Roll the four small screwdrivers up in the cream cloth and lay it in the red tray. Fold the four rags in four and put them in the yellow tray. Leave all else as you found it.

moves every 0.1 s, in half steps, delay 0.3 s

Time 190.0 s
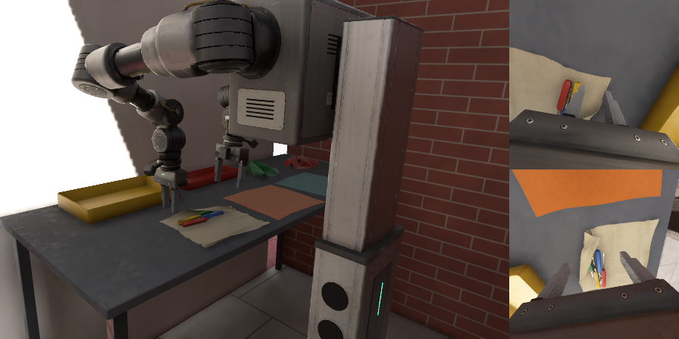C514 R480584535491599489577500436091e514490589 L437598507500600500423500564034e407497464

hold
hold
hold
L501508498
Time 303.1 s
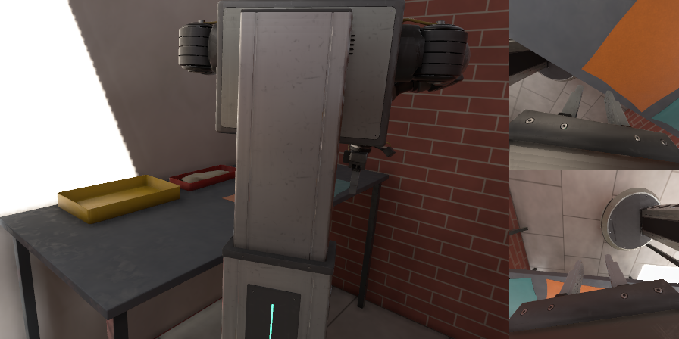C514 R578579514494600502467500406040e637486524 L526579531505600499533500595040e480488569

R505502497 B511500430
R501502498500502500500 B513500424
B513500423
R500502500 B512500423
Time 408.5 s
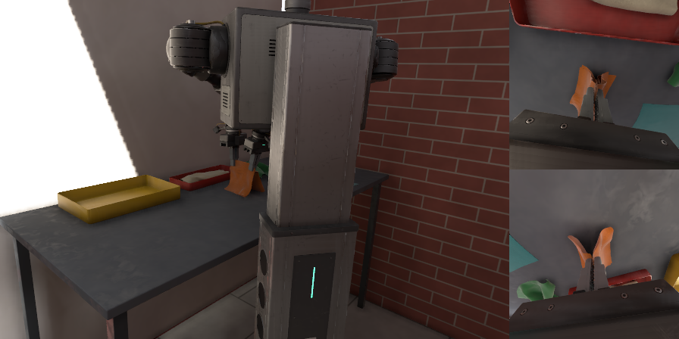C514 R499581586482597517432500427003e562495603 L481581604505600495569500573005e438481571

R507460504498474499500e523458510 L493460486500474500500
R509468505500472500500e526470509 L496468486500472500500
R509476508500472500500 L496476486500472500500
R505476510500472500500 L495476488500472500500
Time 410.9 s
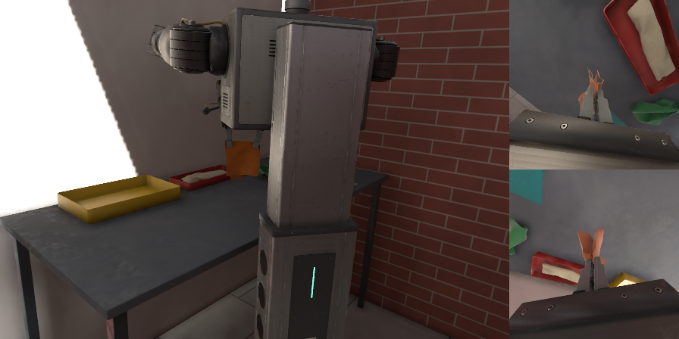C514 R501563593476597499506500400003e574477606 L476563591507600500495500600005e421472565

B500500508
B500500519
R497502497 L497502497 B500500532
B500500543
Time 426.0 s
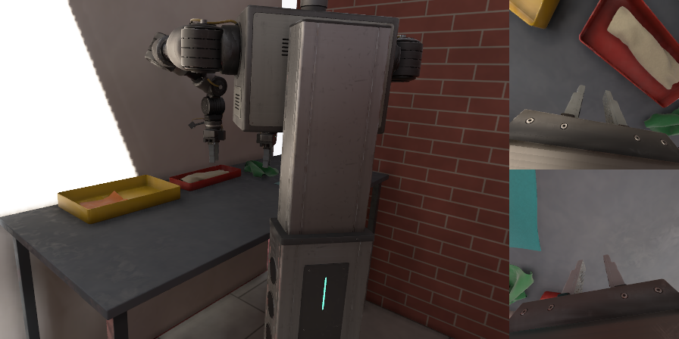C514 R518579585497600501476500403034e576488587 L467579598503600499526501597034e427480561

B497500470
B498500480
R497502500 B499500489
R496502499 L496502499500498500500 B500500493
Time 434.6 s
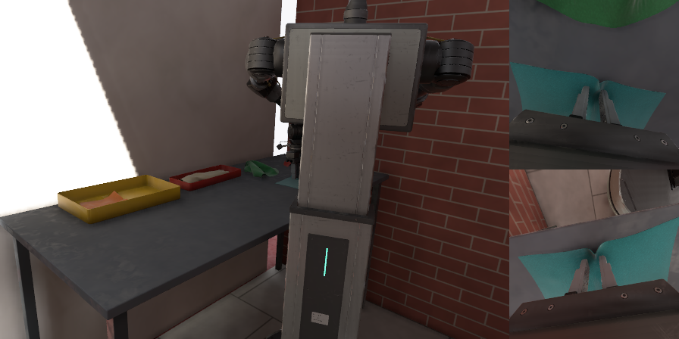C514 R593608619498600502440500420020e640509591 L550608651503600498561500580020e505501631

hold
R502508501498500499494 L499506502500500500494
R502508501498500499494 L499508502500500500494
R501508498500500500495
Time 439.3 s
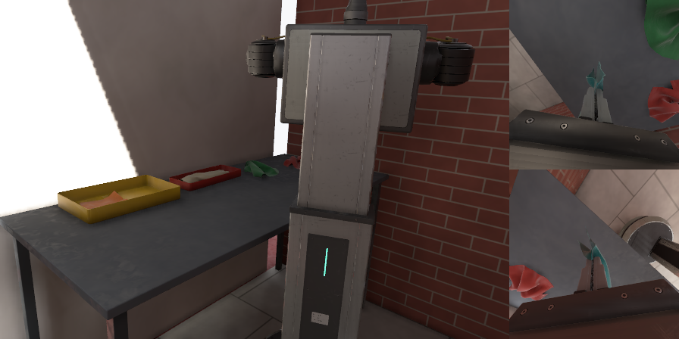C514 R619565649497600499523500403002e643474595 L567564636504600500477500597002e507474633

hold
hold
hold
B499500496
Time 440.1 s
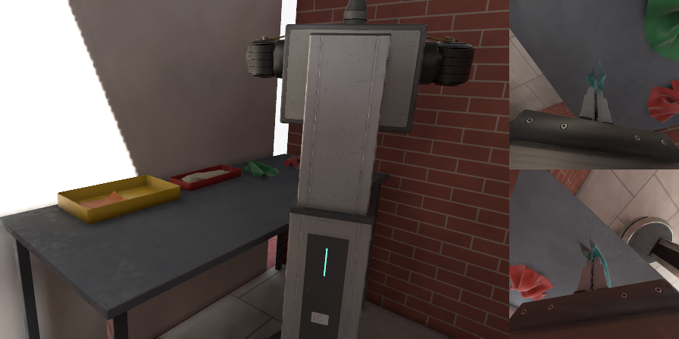C514 R621565647497600499521499402002e644473593 L568565636504600500479500598002e509474633

B491501430
R503500497 L503500497 B491501426
B491501428
R500500500500500500500 B491501434
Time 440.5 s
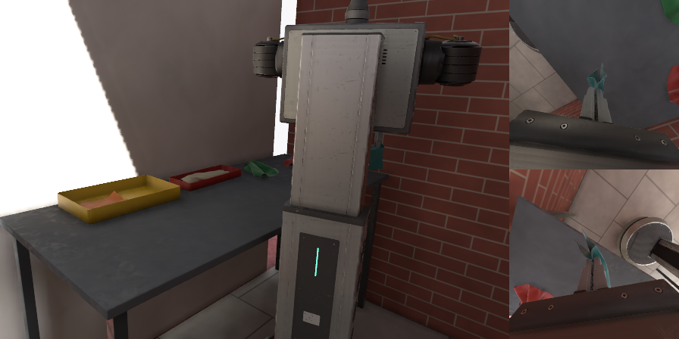C514 R640565636497600499508500400002e653473582 L586565631504600500492501600002e523474636

R500502500 B492500445
L497502500 B495500460
R496502502 L495502503 B497500476
B497500490
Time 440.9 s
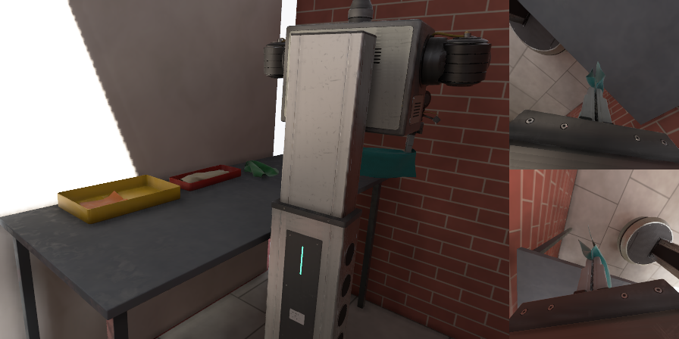C514 R664564614496600500488500401002e666473558 L610564620504600499512500599002e551474638

R496502505 L493504505 B489500499
B475500501
B460500501
B448500500
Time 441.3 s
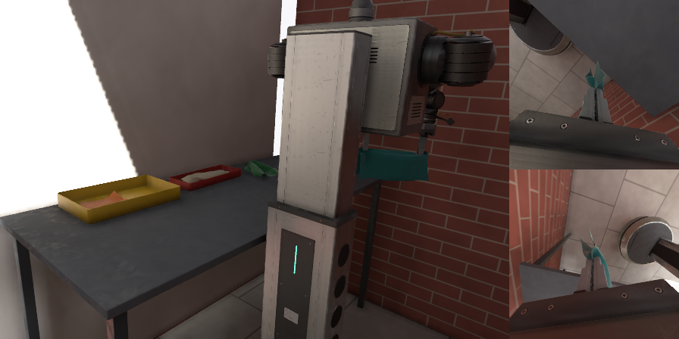C514 R670565606496600500482500402002e670473547 L616565616504600499518500598002e561474637

L489492485501500498500 B441500499
B436500499
L494498495 B438500499
B444500500
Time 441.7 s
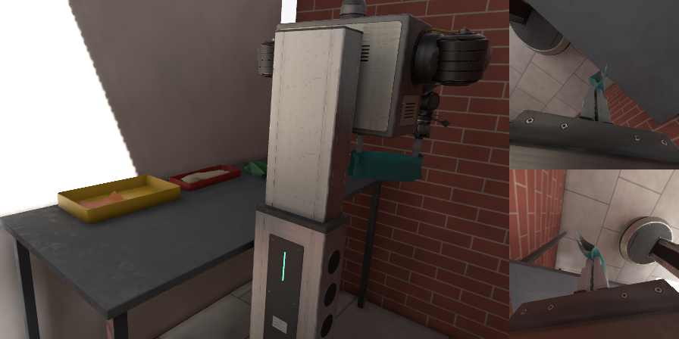C514 R659565595496600500482499402002e661473537 L605565604504600498518501598002e551474626

B453500500
B467500500
B481500500
B494500502
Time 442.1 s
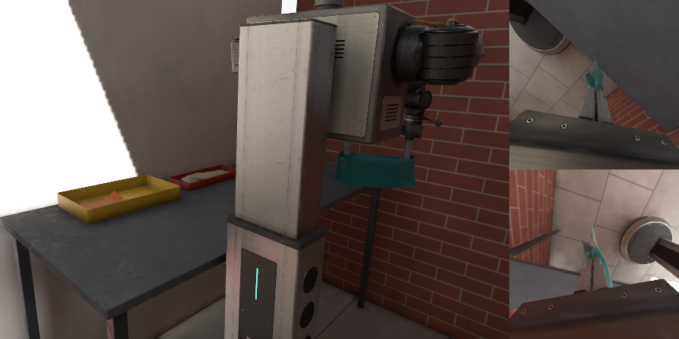C514 R641564574497600501482500402002e644473517 L588564583505600499518500598002e534474607

B501500510
B502500523
R500506506 L499504504 B502500536
B502500547
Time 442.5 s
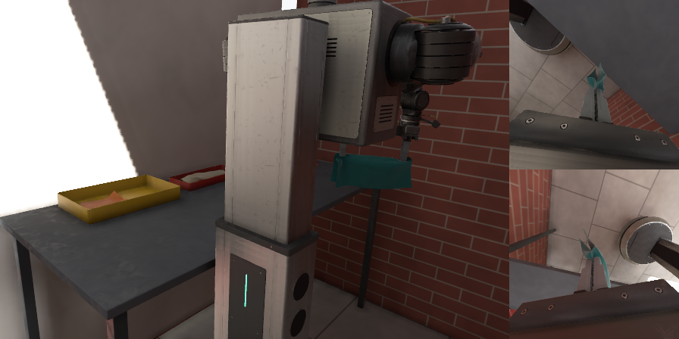C514 R637564569496600501482500402002e638473510 L584564578505600499517500598002e528474600

L490498499 B502500557
R497500500 B502500565
R499502502 B503500571
L499504502 B504500576
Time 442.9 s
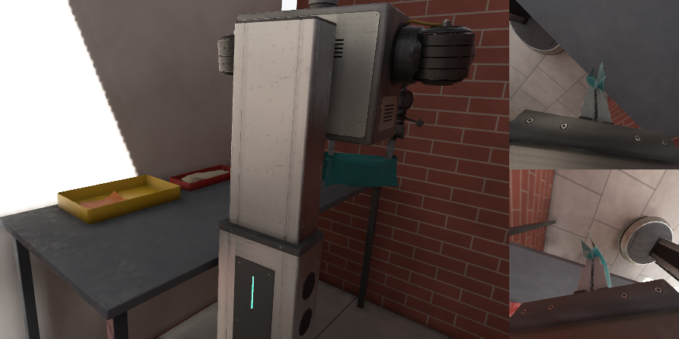C514 R625565582496600500493500400002e633474521 L571564585504600499507501600002e516474600

R499502502500498500500 B504500581
L496502499500498500500 B504500584
B504500582
B504500580
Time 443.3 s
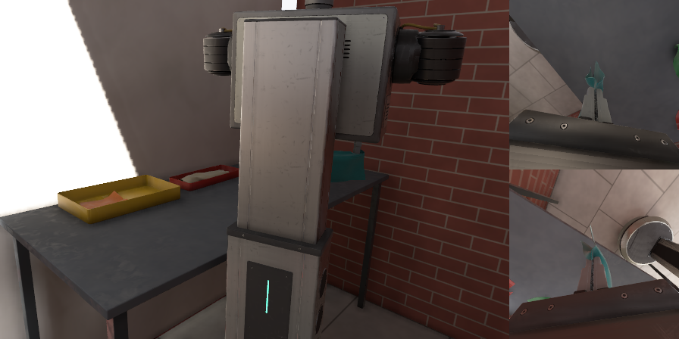C514 R598565600496600499514500401002e619474541 L545565593504600500486501599002e489474596

B503500577
B503500570
L501500498 B503500563
B503500555
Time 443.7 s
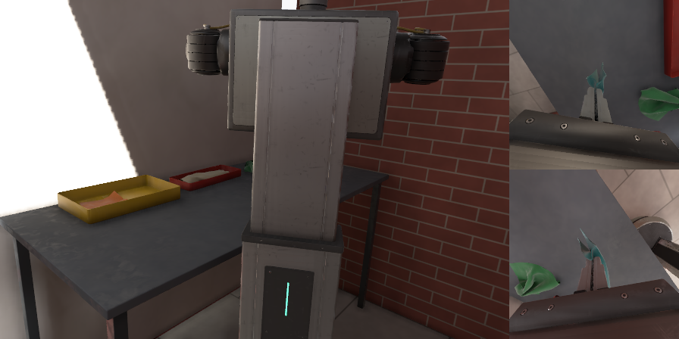C514 R563564614497600498537499407002e597474562 L513565594505600501463501593002e458475584

R503502500 B502500545
R506502500 L503502500 B501500533
B501500520
B501500510
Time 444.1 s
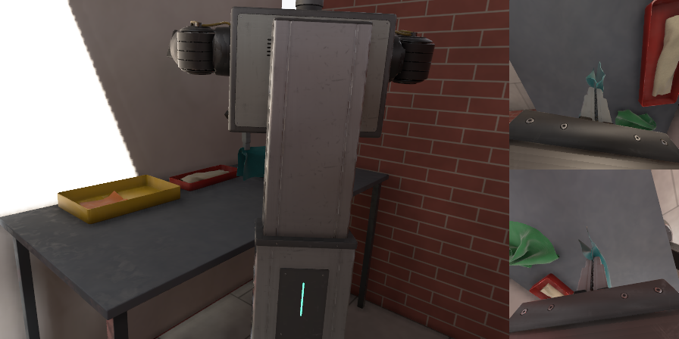C514 R536564619497600497553499415002e578474574 L490564590505600502447501585002e437474570

R507502501 L506502500 B506500513
R504502501 L503502500499500502500 B513501527
L496504502 B522501546
R490506505 B527502557
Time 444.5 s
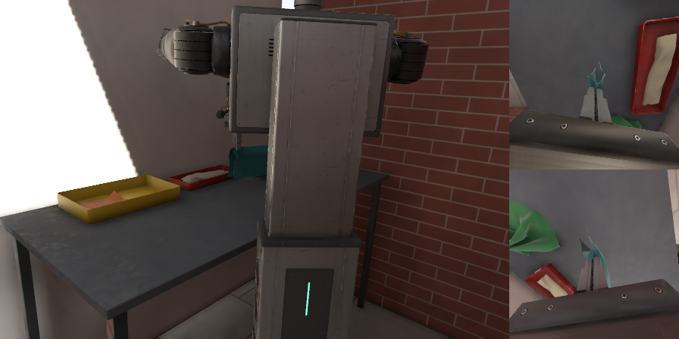C514 R528564620497600497557500418002e570474578 L484564588504600502443501582002e430475564

B527502557
B523501548
B515501529
R512496495
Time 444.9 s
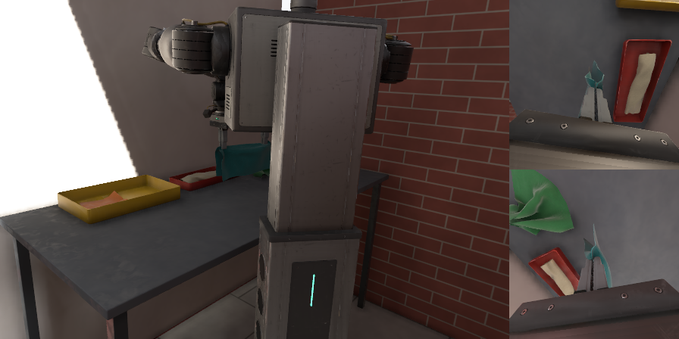C514 R506565627497600497568500426002e557474589 L466565591504600502432501574002e418475560

R513496498502502501500 L511496496
hold
hold
hold
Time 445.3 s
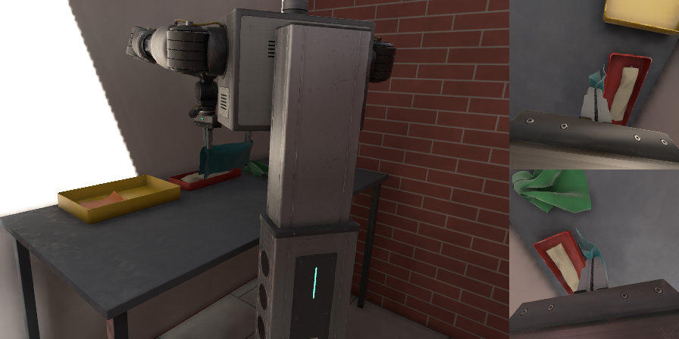C514 R493565630498600497573499432002e542474598 L456565591504600502427501568002e408475555

hold
hold
L504500498
hold
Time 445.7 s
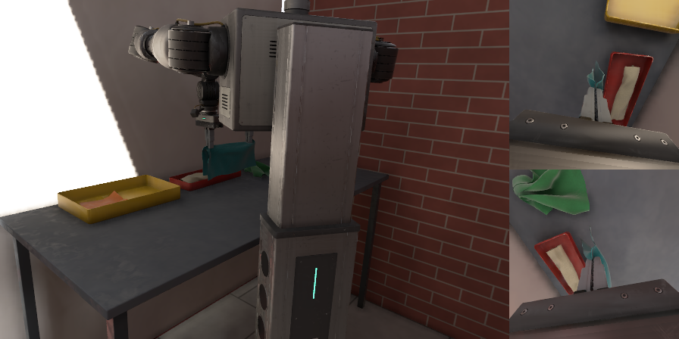C514 R494564630498600497572500431002e544473598 L457565591504600502427501569002e409475556

hold
hold
hold
hold
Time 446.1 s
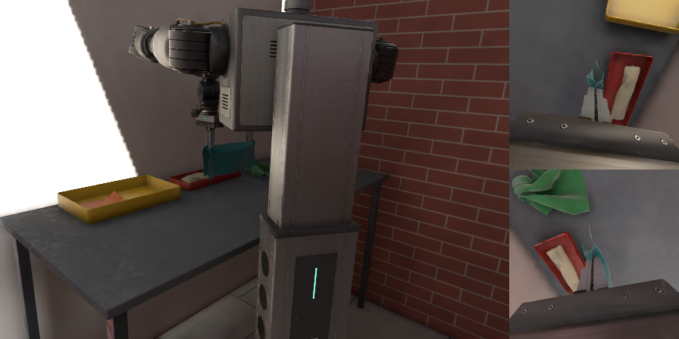C514 R494564630497600497572500431002e544473598 L457564591503600502427501569002e409475556

hold
hold
hold
hold
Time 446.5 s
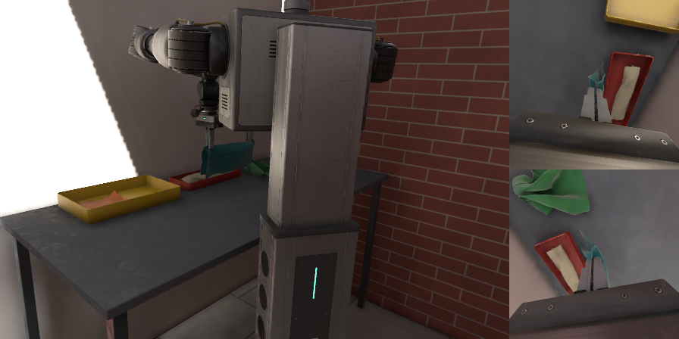C514 R494564630498600497572500431002e544474598 L457564591504600502427501569002e409475556

hold
hold
hold
hold
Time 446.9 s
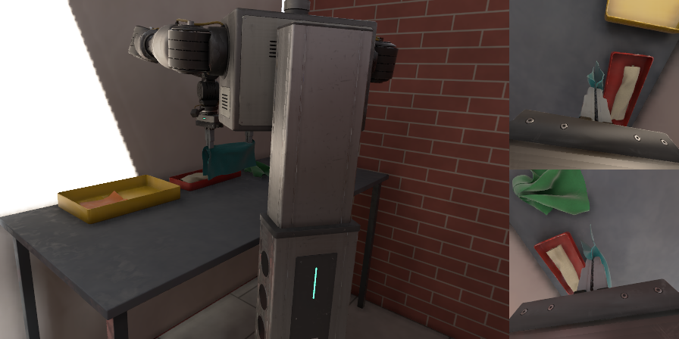C514 R494564630498600497572500431002e544473598 L457564591504600502427501569002e409475556

hold
hold
hold
hold
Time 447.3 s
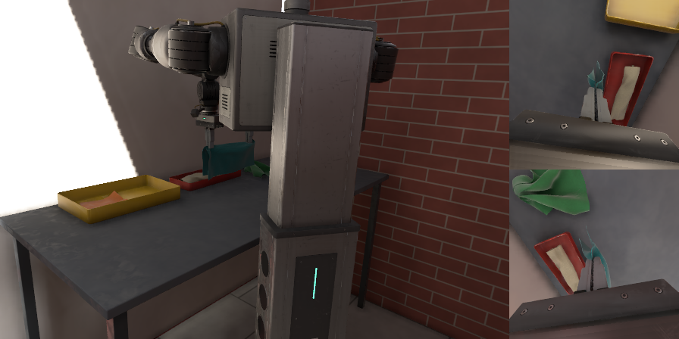C514 R494564630498600497572500431002e544473598 L457564591503600502427501569002e409475556

hold
hold
hold
hold
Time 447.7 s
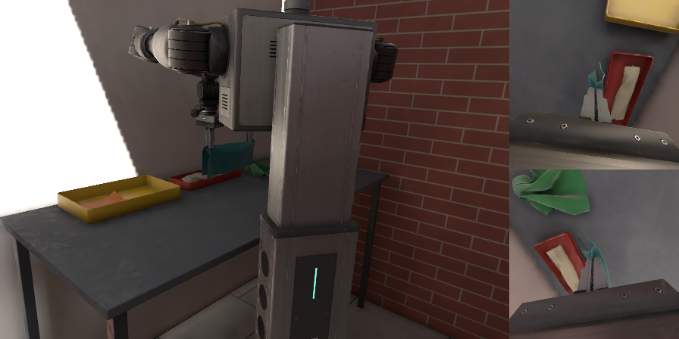C514 R494564630498600497572500431002e544474598 L457564591503600502427501569002e409475556

hold
hold
hold
hold
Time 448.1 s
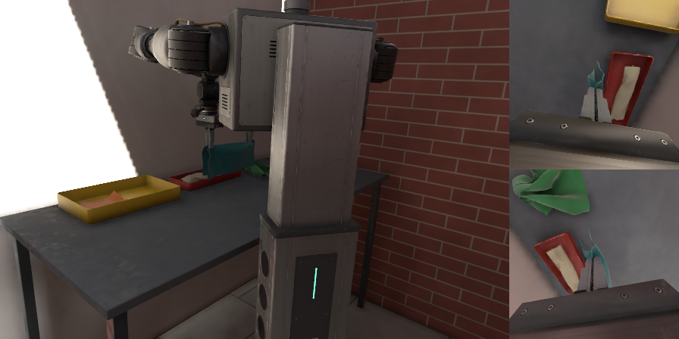C514 R494564630498600497572500431002e544473598 L457564591503600502427501569002e409475556

hold
hold
hold
hold
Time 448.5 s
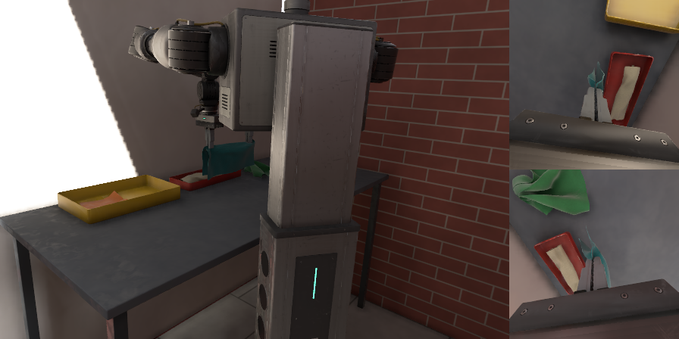C514 R494564630498600497572500431002e544473598 L457564591503600502427501569002e409475556

hold
hold
R495508503 L495510503
R488518508 L488518508
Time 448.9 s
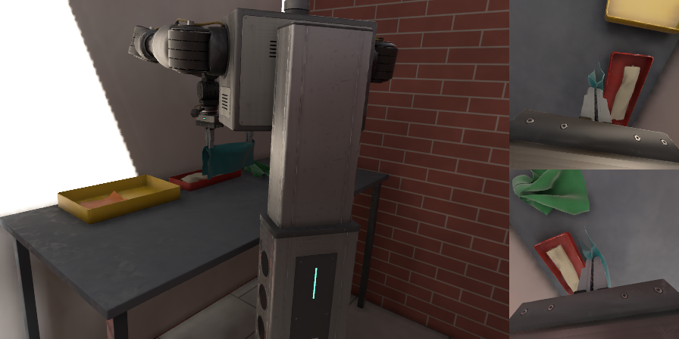C514 R494564630498600497572500431002e544473598 L457564591503600502427501569002e409475556

R478532513500498500500 L480530514503498500500
R476540516500496503500 L478540516
R482546511502496504500 L485548511504500501500
R496550502503498505500 L499550502505500504500
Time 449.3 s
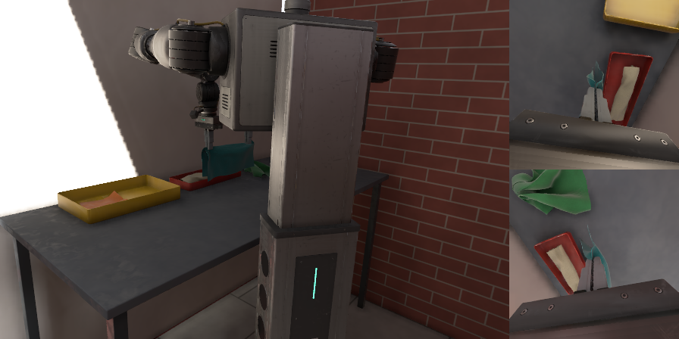C514 R492567632498600497572499431002e539477596 L455567592503600503427501568002e408477556

R513548490506500505500 L515544489508500507500
R525538480508500507500 L527536478506500508500
R532532472508500509500 L532530472508500509500
R532528469508500509500 L533530471506500508500
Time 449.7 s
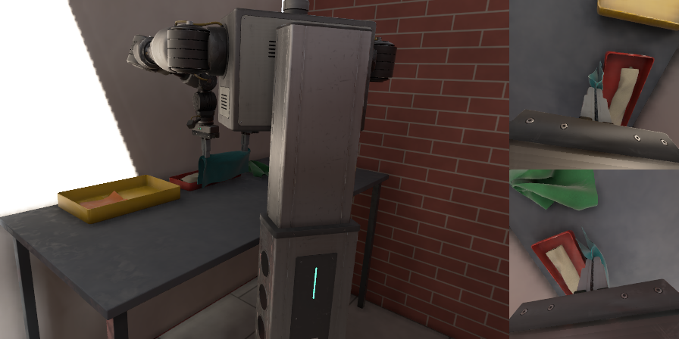C514 R490576633495600498573502432002e537483595 L453576594502600505427498568002e408481556

R533528471506500508500 L532530469508500507500
R532528472506500508500 L530530471506498508500
R529530472508500509500 L530530471508498509500e537518519
R530532471508500509500 L532530472508500509500e541516520
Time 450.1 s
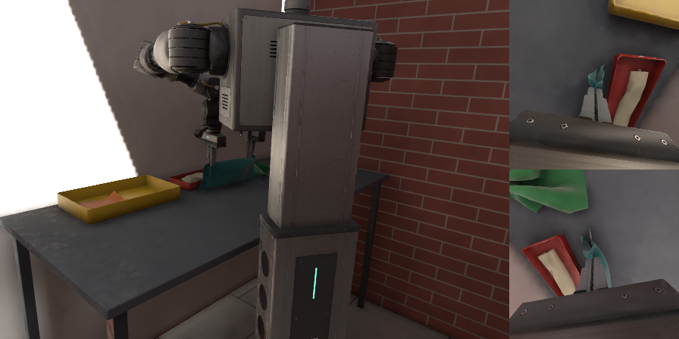C514 R496582627490599504573510432002e551484602 L460582588497599511427490568002e412486558

R532532472508500509500 L532532472508502509500e544518519
R532532472508500509500 L530532471508500509500e550522519
R529534472506500508500 L529534472508500509500e555514521
R529534472508498509500 L528534474508500509500e565510522
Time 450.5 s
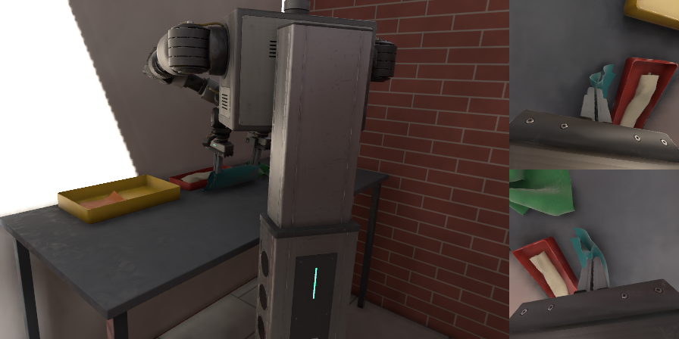C514 R502588622484598509572518433002e564487605 L466588582491598516428482567002e419491561

R528534474509498508500 L528534474508500509500e565516519
R531536474509500508500 L529534472506500508500e560528513
R529536475506500508500 L529536472506500508500e559536508
R528538474506500508500 L527538475508500507500e559536506
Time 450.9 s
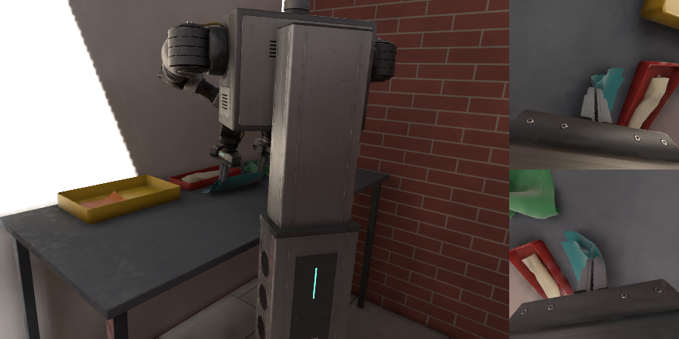C514 R508594616478596514571526435002e574492606 L472594577485596522429474566002e430494565

R527538475506500508500 L527538475509500508500
R525536477506500508500 L525536477506500508500
R520526483506500505500 L520526483505500507500
R512518489503500503500 L512518489
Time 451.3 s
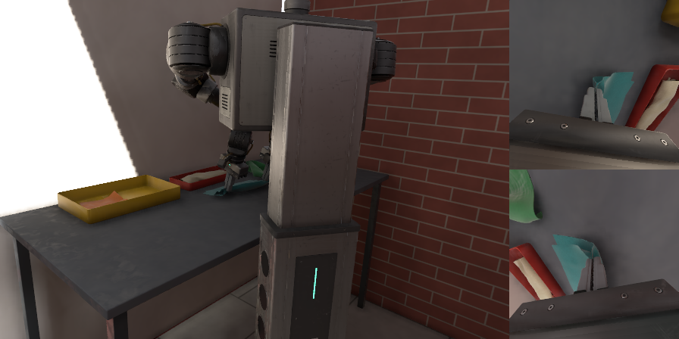C514 R514601611473594519569533436002e582498606 L477601572480594526431467564002e442501567

R504510495502500501500 L505510494
hold
hold
hold
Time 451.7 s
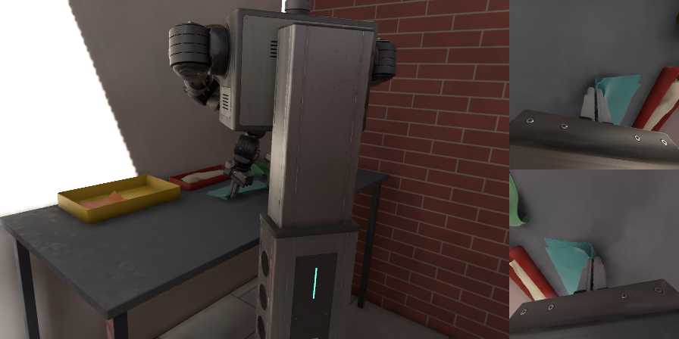C514 R517606608469593521568537437002e587503605 L481606569476593529432463563002e452507567

hold
hold
hold
hold
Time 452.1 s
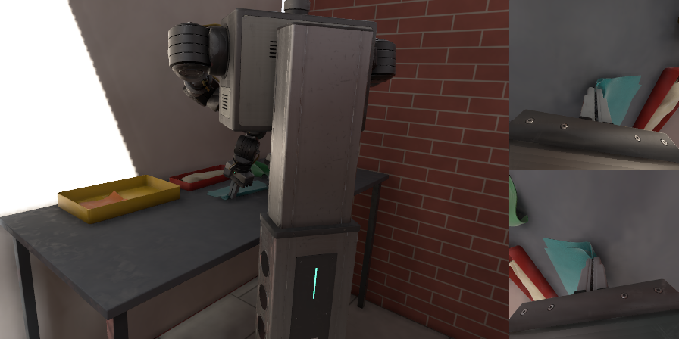C514 R517606608469593522568537437002e588503605 L481606568477593529432463563002e452507567

hold
R500502500
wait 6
R503500497500500500510 L501500498500500500510
R507498495498500499514 L505498494498500499514
R512498492494500495500 L511498491495500496500
R516500487491500492515e493480505 L516498487492500491514
R516496485489500488500e485478505 L519496484489500488500
